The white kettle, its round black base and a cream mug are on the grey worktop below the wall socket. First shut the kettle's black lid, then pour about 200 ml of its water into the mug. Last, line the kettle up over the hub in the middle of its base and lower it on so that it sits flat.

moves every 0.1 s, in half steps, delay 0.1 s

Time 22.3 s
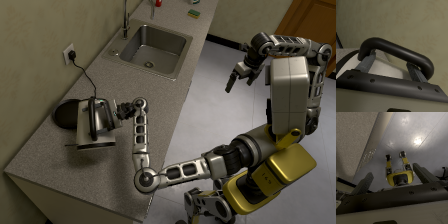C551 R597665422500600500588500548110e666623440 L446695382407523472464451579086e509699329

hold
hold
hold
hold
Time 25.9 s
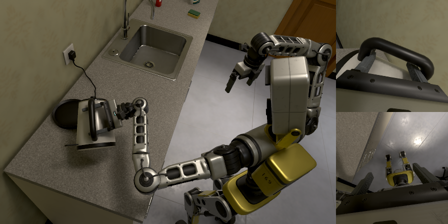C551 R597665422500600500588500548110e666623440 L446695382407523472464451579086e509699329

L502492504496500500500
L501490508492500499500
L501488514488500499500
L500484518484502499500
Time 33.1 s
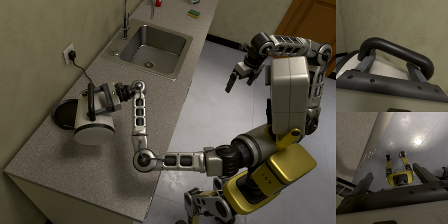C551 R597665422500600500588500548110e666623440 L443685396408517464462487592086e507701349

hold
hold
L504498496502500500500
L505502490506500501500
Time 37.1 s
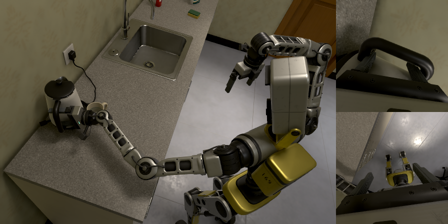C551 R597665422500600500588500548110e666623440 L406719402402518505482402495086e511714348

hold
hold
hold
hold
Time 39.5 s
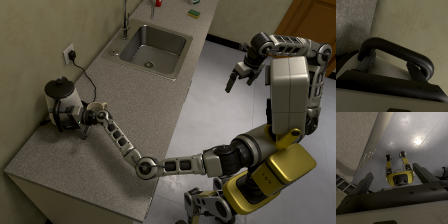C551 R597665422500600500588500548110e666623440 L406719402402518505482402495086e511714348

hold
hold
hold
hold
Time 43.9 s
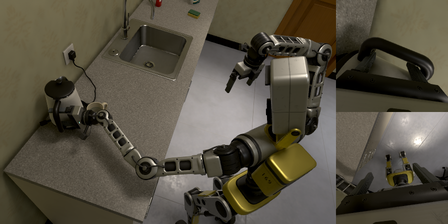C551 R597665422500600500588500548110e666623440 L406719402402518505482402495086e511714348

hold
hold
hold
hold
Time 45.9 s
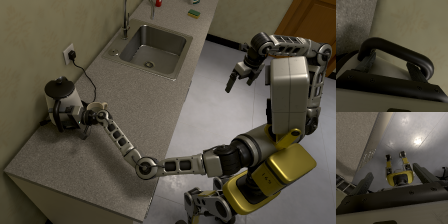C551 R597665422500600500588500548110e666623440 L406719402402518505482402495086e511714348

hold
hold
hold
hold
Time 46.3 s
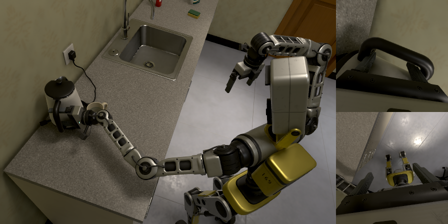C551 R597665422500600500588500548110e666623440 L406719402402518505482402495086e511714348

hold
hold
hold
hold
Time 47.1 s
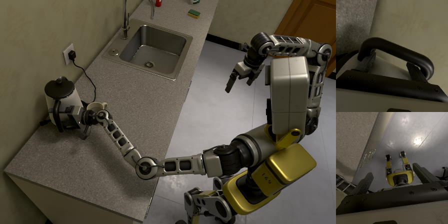C551 R597665422500600500588500548110e666623440 L406719402402518505482402495086e511714348

L505494529506500503500
L507494537
L505498533
L504500524
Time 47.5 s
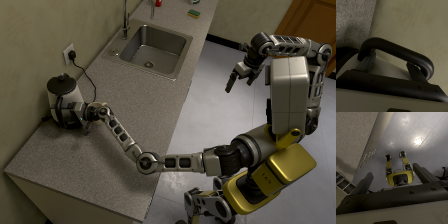C551 R597665422500600500588500548110e666623440 L406719408402517505482402495086e511715354

L505506513
L506512505
L502514500
L502512500
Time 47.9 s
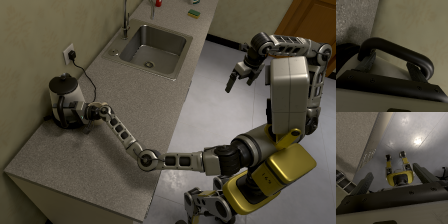C551 R597665422500600500588500548110e666623440 L406723411402517505482402495086e512715357

L502506500
L504502500
hold
hold
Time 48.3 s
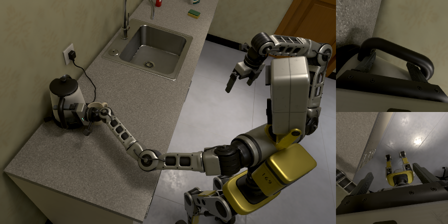C551 R597665422500600500588500548110e666623440 L406724411402517505483402494086e512716358

L502500500
hold
hold
hold
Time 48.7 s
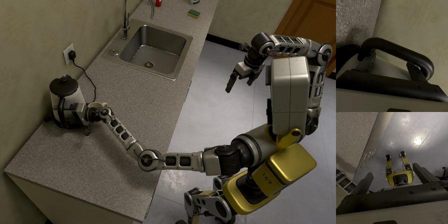C551 R597665422500600500588500548110e666623440 L406724411402517505483402494086e512716358

hold
hold
hold
hold
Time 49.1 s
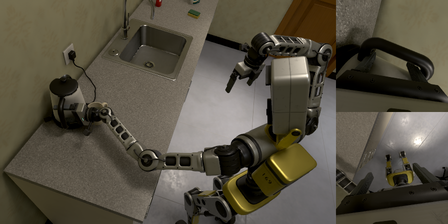C551 R597665422500600500588500548110e666623440 L406724411402517505483402494086e512716358

hold
hold
hold
hold
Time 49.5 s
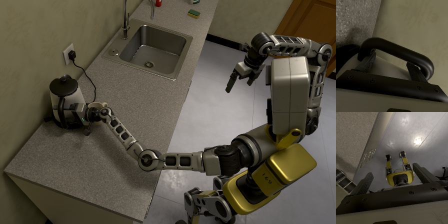C551 R597665422500600500588500548110e666623440 L406724411402517505483402494086e512716358

hold
hold
hold
hold
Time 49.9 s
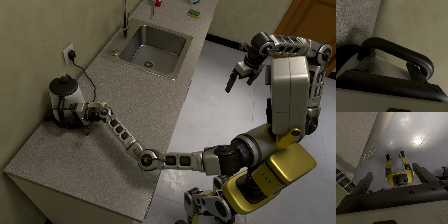C551 R597665422500600500588500548110e666623440 L406724411402517505483402494086e512716358

hold
hold
hold
hold
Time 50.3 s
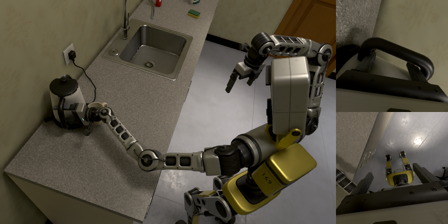C551 R597665422500600500588500548110e666623440 L406724411402517505483402494086e512716358

hold
hold
hold
hold
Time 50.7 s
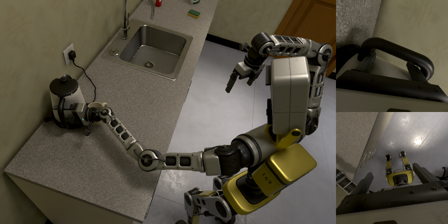C551 R597665422500600500588500548110e666623440 L407724411401517505483402494086e512716358

hold
L502500500502500500490
L502500500500500500490
L506500501498502500490
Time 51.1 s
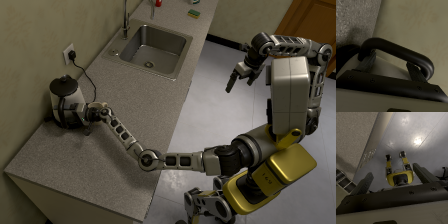C551 R597665422500600500588500548110e666623440 L407725411401517505483402494076e512716358

L510498499496500500484
L524496496496500500500
L545492496496500500500
L561484496
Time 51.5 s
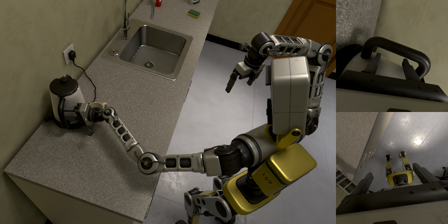C551 R597665422500600500588500548110e666623440 L413724410402517505483402497060e513718352

L573474497500500500500e499500448
L575460497504500500500e497490451
L569452496504498498500
L551458497504498498500
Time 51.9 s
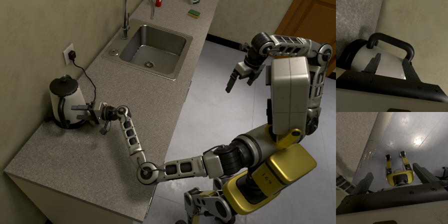C551 R597665422500600500588500548110e666623440 L427717410402517505483402495060e512718344

L532472499
L514486499
L504496500
hold
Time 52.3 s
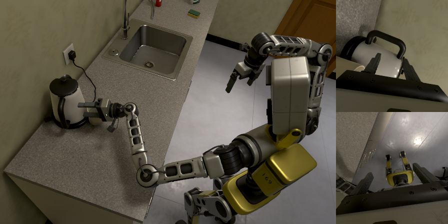C551 R597665422500600500588500548110e666623440 L433712409402517505482402494060e512716341

hold
L505492494500500500540
L511482485500500500540
L521466474500500500540
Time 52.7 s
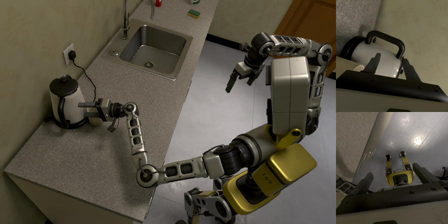C551 R597665422500600500588500548110e666623440 L434710409402518505482402494077e512716340

L527454466500500500518
L530450463
L530452463
L521462472
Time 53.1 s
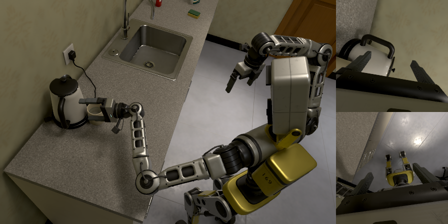C551 R597665422500600500588500548110e666623440 L440701401402517505482402494110e511710332

L512476483
L507490493
hold
hold
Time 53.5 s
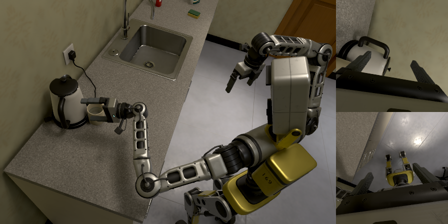C551 R597665422500600500588500548110e666623440 L443696398402518505482402494110e511705327

L498500500
hold
hold
hold
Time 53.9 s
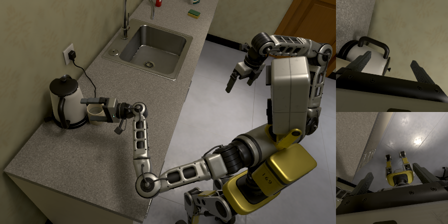C551 R597665422500600500588500548110e666623440 L443696398402518505482402494110e511705327

hold
hold
hold
hold
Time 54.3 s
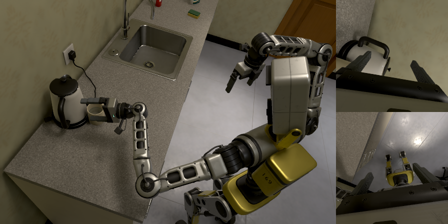C551 R597665422500600500588500548110e666623440 L443696398402518505482402494110e511705327

hold
hold
hold
hold
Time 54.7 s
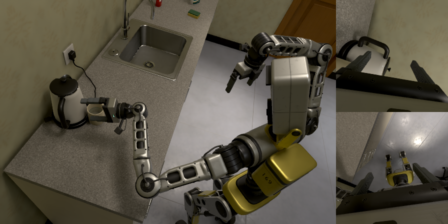C551 R597665422500600500588500548110e666623440 L443696398402518505482402494110e511705327

hold
hold
hold
hold
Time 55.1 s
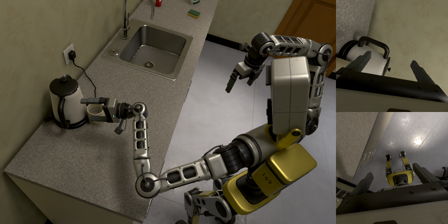C551 R597665422500600500588500548110e666623440 L443696398402518505482402494110e511705327

done
